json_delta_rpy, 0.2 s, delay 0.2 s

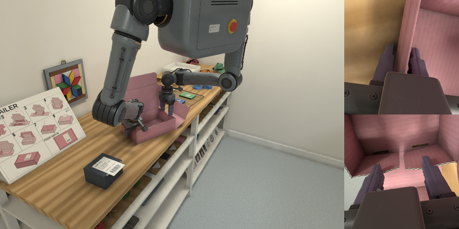R 354 -140 927, 1 0 -100, 100 0 1, 62. L 360 116 868, 39 -1 -92, -1 -100 1, 26. Base. Camera -616 671 1586, 66 -58 -47, -65 -76 3

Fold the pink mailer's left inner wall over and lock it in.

{"left": {"position": {"x": -0.5, "y": -0.5, "z": 0.4}, "grip": 0.12}}
